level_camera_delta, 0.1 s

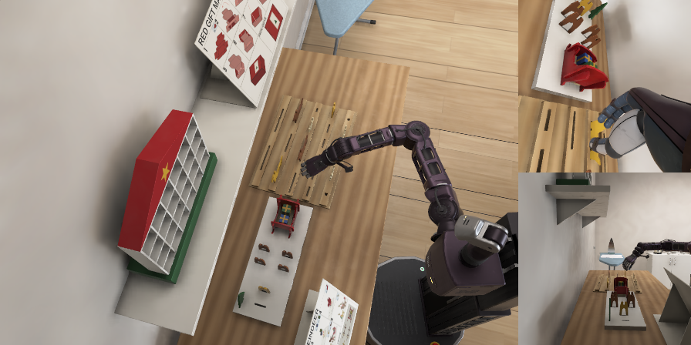R 76 1628 756, -21 93 31, -84 -2 -54, 23, tips 12 22 105, 17 57 105, 4 57 105, -10 58 103, -23 59 92. Base. Camera 1794, -7 90 42, 100 8 0

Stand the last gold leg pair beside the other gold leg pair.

R507498523501507500501t500500500i499501500m500501500r500501500l500501500
